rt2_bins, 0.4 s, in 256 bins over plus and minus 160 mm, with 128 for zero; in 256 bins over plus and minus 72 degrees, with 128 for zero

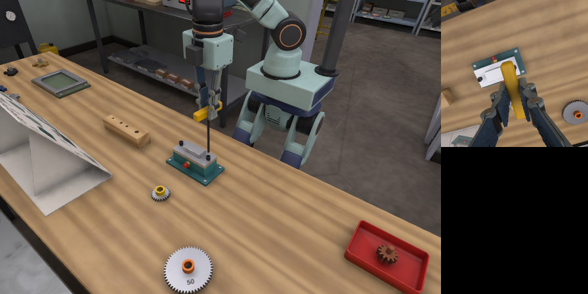R 501 47 222, 0 1 -100, 6 100 1, 17. Base. Camera 964 439 596, -62 -47 -63, -62 78 3

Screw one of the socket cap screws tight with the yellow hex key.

0 128 128 121 128 128 127 254 128 128 128
